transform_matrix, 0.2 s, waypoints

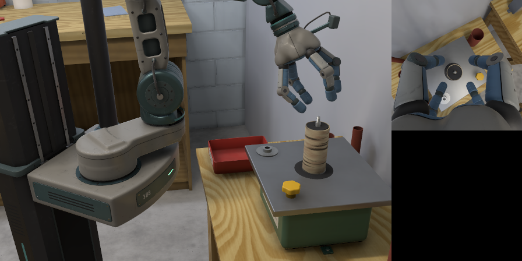R 497 227 340, 50 -7 -86, -59 -76 -28, 78, tips 0 -48 157, 49 0 157, 0 48 158, -48 0 157. Base. Camera 675 -702 712, -42 79 -44, 89 45 -4
matrix: 0.635 -0.588 0.501 0.497 -0.649 -0.758 -0.066 0.227 0.418 -0.284 -0.863 0.340; gripper: 0.078; thumb: 0.000 -0.048 0.157; index: 0.049 0.000 0.157; middle: 0.000 0.048 0.158; ring: -0.048 0.000 0.157
base: 0.000 0.000 0.000

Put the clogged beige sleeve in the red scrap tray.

matrix: 0.529 -0.658 0.535 0.497 -0.750 -0.658 -0.068 0.227 0.397 -0.365 -0.842 0.290; thumb: 0.000 -0.049 0.158; ring: -0.049 0.000 0.157
